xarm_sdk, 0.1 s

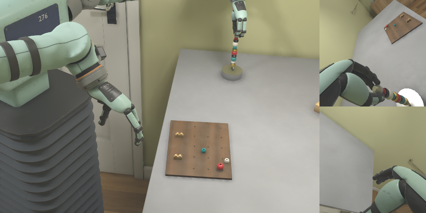R 484 -144 308, 0 0 -100, 100 0 0, 81, tips 13 -10 103, 18 89 104, 3 90 105. L 405 643 182, 0 0 -100, -76 65 0, 14, tips 12 -25 105, 20 -51 104, 5 -51 105. Base. Camera 924 -671 875, -44 67 -60, 84 55 0
right.set_servo_cartesian([483.5, -144.3, 308.2, -179.8, 0.0, 90.0])
right.set_gripper_position(850)
right.move_thumb(12.6, -10.3, 103.3)
right.move_index(17.8, 89.0, 104.3)
right.move_middle(3.4, 89.6, 105.3)
left.set_servo_cartesian([404.8, 642.7, 181.6, 179.8, 0.0, -130.2])
left.set_gripper_position(143)
left.move_thumb(12.1, -24.7, 104.8)
left.move_index(20.1, -50.8, 104.4)
left.move_middle(5.4, -50.8, 105.1)
base.move(0.0, 0.0, 0.0)

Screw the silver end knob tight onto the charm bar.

right.set_servo_cartesian([482.9, -144.5, 308.4, -179.9, 0.0, 90.0])
left.set_servo_cartesian([404.0, 642.4, 182.2, 179.8, 0.0, -109.1])
left.set_gripper_position(168)
left.move_thumb(12.6, -23.8, 104.7)
left.move_index(20.1, -53.4, 105.0)
left.move_middle(5.4, -53.2, 105.1)
